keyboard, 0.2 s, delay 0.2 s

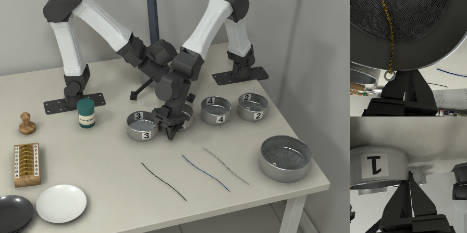R 50 1166 1436, 72 70 3, -5 1 100, 3. L 32 1192 1304, -25 91 -34, 80 0 -60, 3. Camera 1206, 2 65 76, 100 -4 0

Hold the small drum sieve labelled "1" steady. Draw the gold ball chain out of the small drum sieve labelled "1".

R> x3 L> d1 r23 s1 k1 x1
